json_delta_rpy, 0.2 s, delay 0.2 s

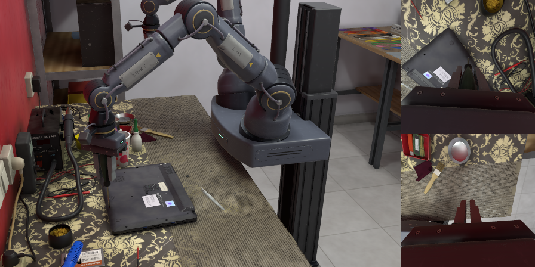R 341 -378 232, 0 0 -100, 0 -100 0, 8. L 568 307 126, 0 0 -100, 81 -58 0, 26. Base. Camera 588 1452 747, -22 -89 -41, -97 23 1

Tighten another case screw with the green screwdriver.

{"right": {"grip": 0.08}, "left": {"position": {"x": 0.4, "y": -1.3, "z": -0.5}, "rotation": {"roll": -0.3, "pitch": 0.1, "yaw": -23.9}, "grip": 0.00}}
